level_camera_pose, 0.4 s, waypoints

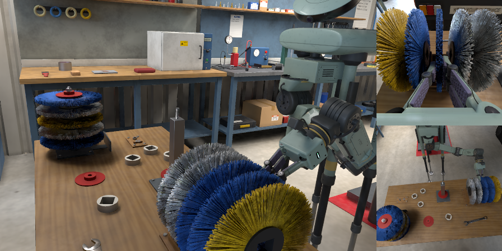R 180 312 579, -75 55 -37, -44 0 90, 12. Base. Camera 502, 1 31 95, 100 -4 0
R545578395425555463456500590012 B500500500

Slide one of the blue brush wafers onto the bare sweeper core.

R548544397424552461455501589000
